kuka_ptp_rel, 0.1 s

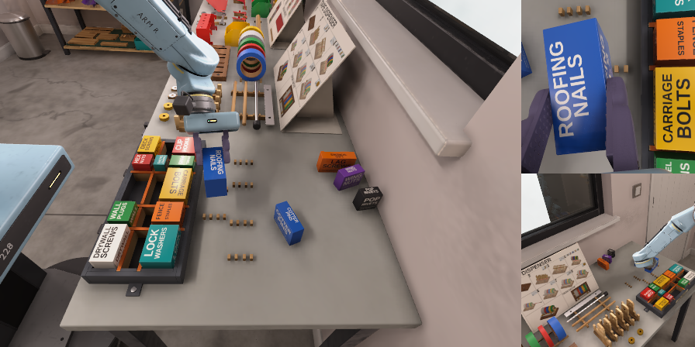R joints -14 42 17 104 -84 86 -57, 545 88 138, 12 -72 -68, -99 -17 0, 40. Torso joints 517. Base. Camera 631 -298 510, 5 69 -73, 100 -2 6

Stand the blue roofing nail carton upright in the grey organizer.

PTP_REL {A1 -0.67, A2 -1.60, A3 1.00, A4 3.94, A5 1.81, A6 0.08, A7 3.42}
GRIP(26.3)
SET_torso({t1 -1.3})
